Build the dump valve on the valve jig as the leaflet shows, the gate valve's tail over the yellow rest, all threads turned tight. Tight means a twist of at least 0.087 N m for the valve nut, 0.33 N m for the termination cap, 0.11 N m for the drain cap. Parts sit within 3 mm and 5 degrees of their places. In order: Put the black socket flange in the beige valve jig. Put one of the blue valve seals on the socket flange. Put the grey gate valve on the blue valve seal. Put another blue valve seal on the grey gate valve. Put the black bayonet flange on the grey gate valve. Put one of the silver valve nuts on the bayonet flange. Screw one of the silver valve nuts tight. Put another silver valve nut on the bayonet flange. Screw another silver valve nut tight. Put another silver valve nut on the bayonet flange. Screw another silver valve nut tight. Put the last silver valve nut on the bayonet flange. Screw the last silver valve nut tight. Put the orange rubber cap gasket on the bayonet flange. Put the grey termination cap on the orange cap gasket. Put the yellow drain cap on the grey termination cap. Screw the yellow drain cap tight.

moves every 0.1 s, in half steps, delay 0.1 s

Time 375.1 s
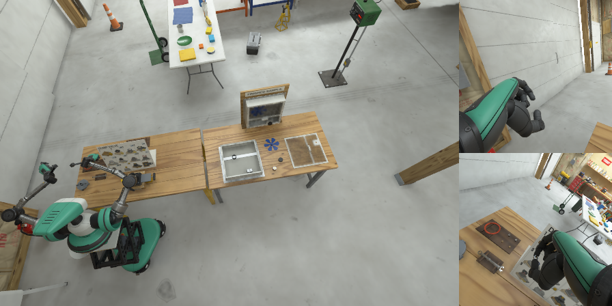C563 R196872424484599494464500593000t518535606i519555607m506545563r490542556l478542551e280864380 L098870424473572564580554474012t517473606i517434608m506457574r491460566l479461560e077859320

R628530478499458501500
R625542480497462500500
R621552485499464499500
R616562489499468499500
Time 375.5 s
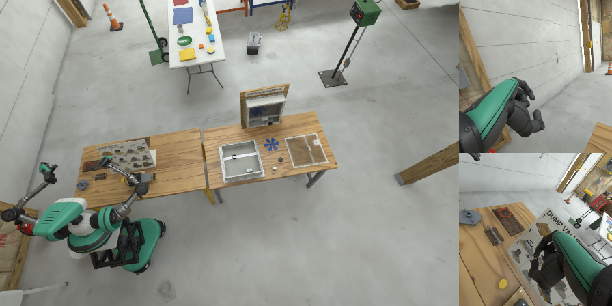C563 R225880419487599490436499577000t518535606i519555607m506545563r490542556l478542551e306877364 L098870424473572564580554474012t517473606i517434608m506457574r491460566l479461560e077859320

R613572492499472499500
R608580494499476499500
R602586497499482499500
R596590500499486499500
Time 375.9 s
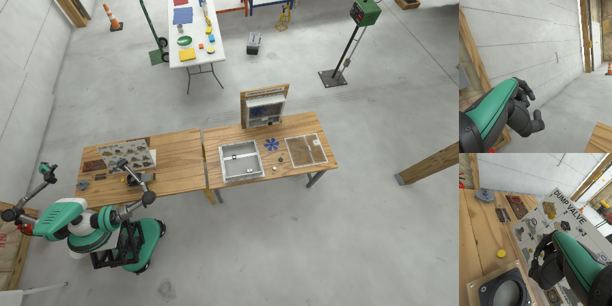C563 R247896417489599487424500564000t518535606i519555607m506545563r490542556l478542551e317884348 L098870424473572564580554474012t517473606i517434608m506457574r491460566l479461560e077859320

R586588501500488500500
R572582503500492500500
R555564503499496499500
R537544501499496499500
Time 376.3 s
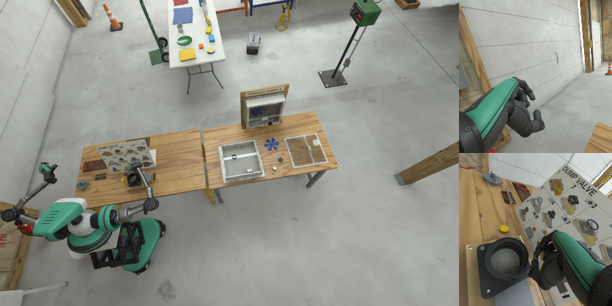C563 R261911418490599487420500560000t518535606i519555607m506545563r490542556l478542551e321884339 L098870424473572564580554474012t517473606i517434608m506457574r491460566l479461560e077859320

R520524500
hold
hold
R500500500
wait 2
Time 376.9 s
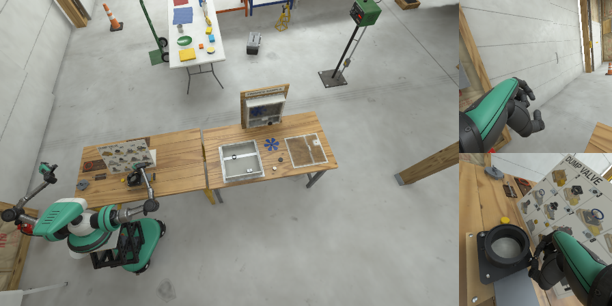C563 R265916418490599486419501559000t518535606i519555607m506545563r490542556l478542551e322885337 L098870424473572564580554474012t517473606i517434608m506457574r491460566l479461560e077859320

R499502499
R497506497
R497510497
R497510497501500501500
R497510497
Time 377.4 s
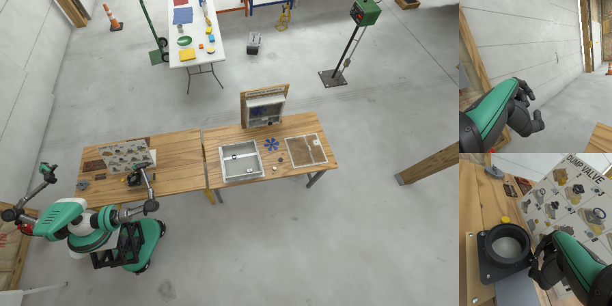C563 R265917418490599486419500559000t518535606i519555607m506545563r490542556l478542551e322885336 L098870424473572564580554474012t517473606i517434608m506457574r491460566l479461560e077859320

R497510497
R499510499
R500508500
R500508500
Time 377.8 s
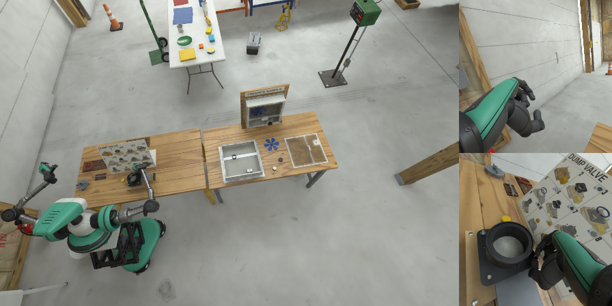C563 R264919417490599487419500559000t518535606i519555607m506545563r490542556l478542551e322885336 L098870424473572564580554474012t517473606i517434608m506457574r491460566l479461560e077859320

R500506500
R501506499
R501506499
R499506499
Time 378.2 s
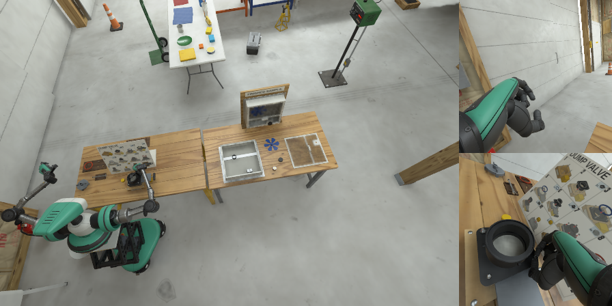C563 R264921417490599486419500559000t518535606i519555607m506545563r490542556l478542551e322885335 L098870424473572564580554474012t517473606i517434608m506457574r491460566l479461560e077859320

R500504500
R500504500
R501506499i500494498r500501500
R500498500t500504498
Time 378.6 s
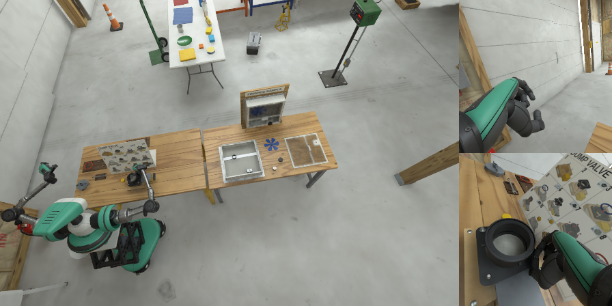C563 R264922418490599487419500559000t518537605i519554606m506545563r490542556l478542551e322885335 L098870424473572564580554474012t517473606i517433608m506457574r491460567l479461560e077859320

Ri501495498
Ri501494497
Rt500505498
hold
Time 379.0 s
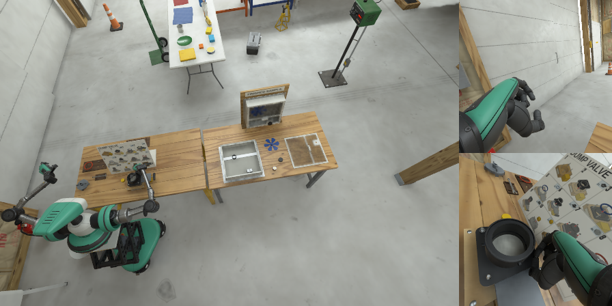C563 R264921418490599487419500559000t518537605i519553608m506545563r490543556l478542551e322885336 L098870424473572564580554474012t517473606i517433608m506457574r491460567l479461560e077859320

hold
hold
R500500497
Rt500502499i500498499
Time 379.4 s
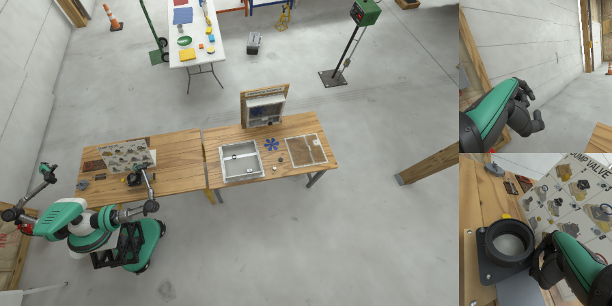C563 R264921418490599487419500559000t517537605i519553608m506545563r490543556l478542551e322885336 L098870424473572564580554474012t517473606i517433608m506457574r491460567l479461560e077859320

Rt500499500i500501500m500500501r500499501l500500501
Rt500498500i500502500
Rt500497501i499504500m500499502l500499501
Rt500496501i499505500r500500501l500499501
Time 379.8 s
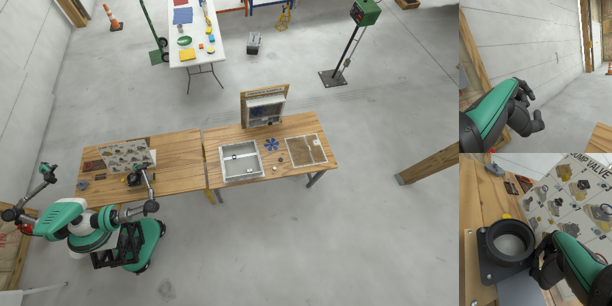C563 R264921417490599486419500559000t517536605i519555608m506545564r490542557l478542551e322885335 L098870424473572564580554474012t517473606i517433608m506457574r491460567l479461560e077859320

Ri499506500m500499503r500499503l501499502
Rt500499500m500499505r500499505l501499504
R500498500l501499504
Rm500500504
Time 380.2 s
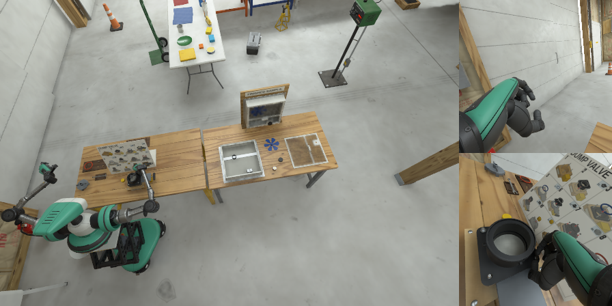C563 R264921417490599486419500559005t517533606i518561608m507544567r490541560l478540554e322885335 L098870424473572564580554474012t517473606i517433608m506457574r491460567l479461560e077859320

Rm500500503r500500502l501499502
R503498500t500500501m500500503r500500502l500500502
R511496500501502504500r500500502
R523492501503502506500m500500502r500500502l500500502
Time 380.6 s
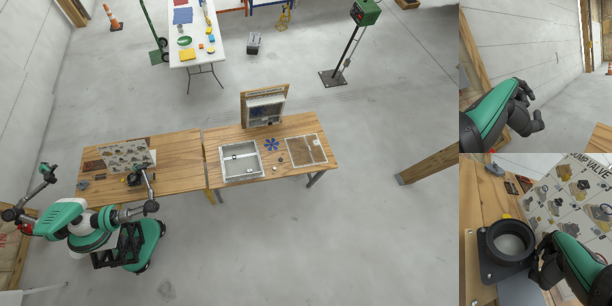C563 R264921417490599486419499559004t517533606i518562608m507543572r490541563l478539557e322885335 L098870424473572564580554474012t517473606i517434608m506457574r491460567l479461560e077859320

R521494505
R510498510i500499500
R497500514m500500501r500499501
R487500515
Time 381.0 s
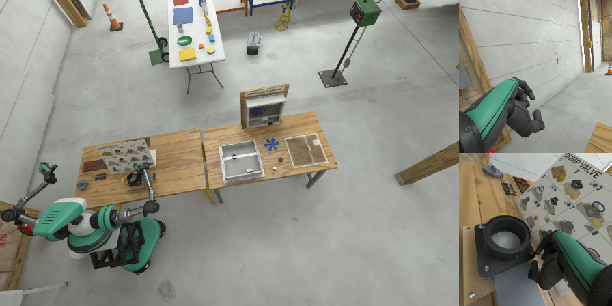C563 R267920419487598488420497559005t517533606i518562608m507543573r490541565l478539559e323884334 L098870424473572564580554474012t517473606i517434608m506457574r491460567l479461560e077859320

R483500514
R483500508
R487498501
R490498493
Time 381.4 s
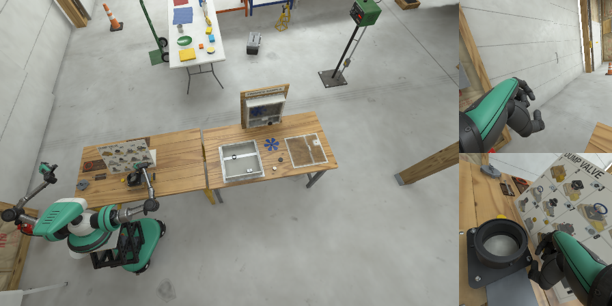C563 R264920421487598487420497559004t517533606i518561608m507543574r490540566l478539559e321886338 L098870424473572564580554474012t517473606i517434608m506457574r491460567l479461560e077859320

R492500488
R492500486
R489500486t503499501
R486500483
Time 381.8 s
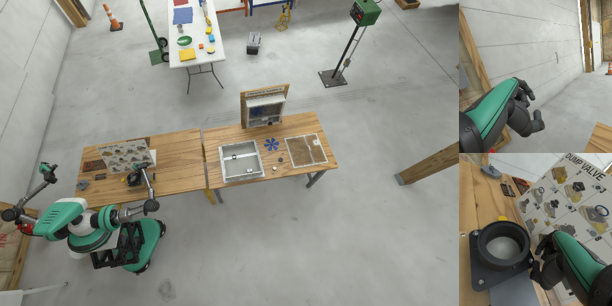C563 R263920420487598488420497559003t513534606i518561608m507543574r490540566l478539559e322885337 L098870424473572564580554474012t517473606i517434608m506457574r491460567l479461560e077859320

R486500480t506498501
R488500476499500501500t508499501
R494500473
R502500470t511498502
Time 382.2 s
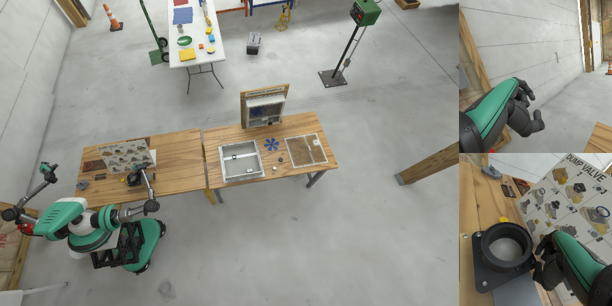C563 R263920419487598488420496560003t508535605i518561608m507543574r490540566l478539559e322885336 L098870424473572564580554473012t517473606i517434608m506457574r491460567l479461560e077859320

R506500469t513497503
R510500479t512499501
R513500496t501500500
R512502510t497501499
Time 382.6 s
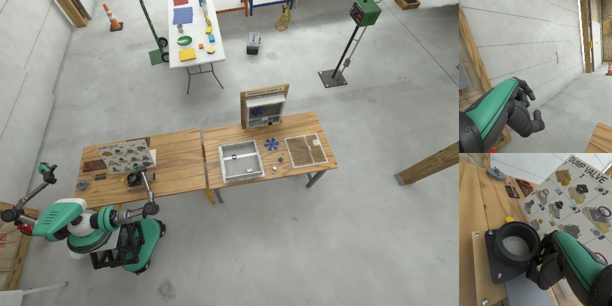C563 R264920414487598488420497559006t522532607i518561608m507543574r490540566l478539559e323883331 L097870423473572564580554474012t517473606i517433608m506457574r491460567l479461560e077859320

R510500513t495501499
R512500516
R515500516
R517502515
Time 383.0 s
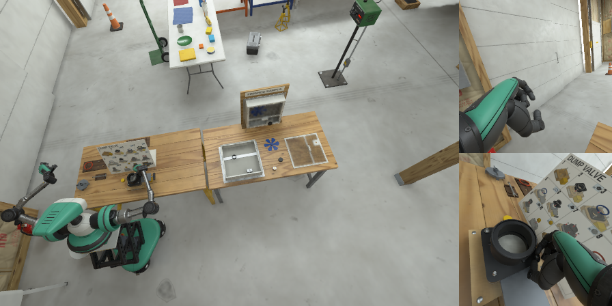C563 R265920416487598488420497559006t518533606i518564609m507543574r490540566l478539559e323884332 L097870423473572564580554474012t517473606i517434608m506457574r491460566l479461560e077859320

R512502513i500497498
R507500513i501496498
R495498513i500499499
R487498512
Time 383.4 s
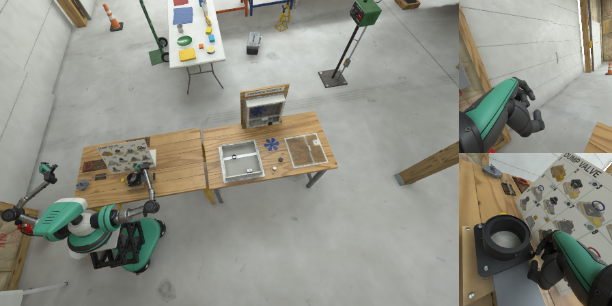C563 R268920419487598487420497560004t518533606i518560607m507543574r490540566l478539559e323884334 L098870424473572564580554474012t517473606i517434608m506457574r491460566l479461560e077859320

R483500514i500501501
R483498511
R484498501
R490498493
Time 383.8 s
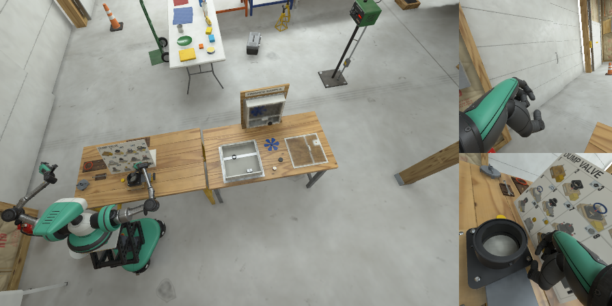C563 R264920421487598487420497560005t518533606i518561608m507543574r490540566l478539559e321886338 L098870424473572564580554474012t517473606i517434608m506457574r491460566l479461560e077859320

R493500487
R492500486
R489500483t502499501
R486500483t504499501
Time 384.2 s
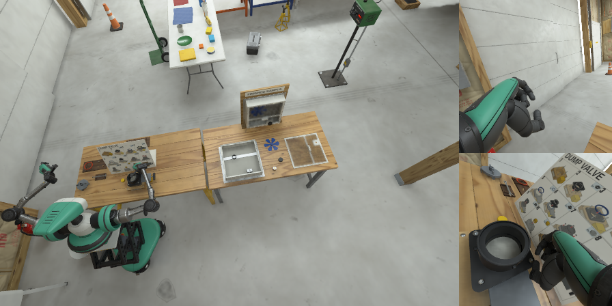C563 R263920420487598488420497560004t513534605i518561608m507543574r490540566l478539559e322885336 L098870424473572564580554474012t517473606i517434608m506457574r491460566l479461560e077859320

R485500481
R485502478
R492502474t509498502
R499502470
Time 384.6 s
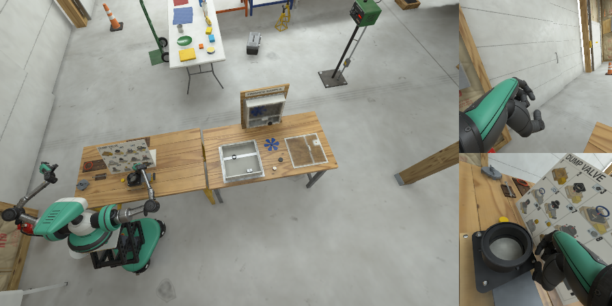C563 R263920419487598488420496560003t509535604i518561608m507543574r490540566l478539559e322885335 L098870424473572564580554473012t517473606i517434608m506457574r491460566l479461560e077859320

R506500469t513497503
R509498475t513498502
R514500495t502500500
R511504509t498501499
